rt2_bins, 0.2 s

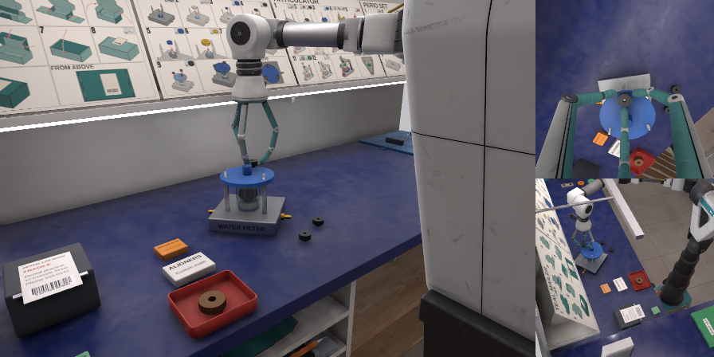R 651 -210 142, 0 0 -100, -100 -7 0, 35, tips 0 -24 199, 21 12 200, -21 12 200. Base. Camera -56 272 408, 75 -56 -35, -60 -80 -2

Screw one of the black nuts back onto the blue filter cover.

0 128 128 128 128 128 218 203 128 128 128 128 128 128 128 128 128 128 128 128
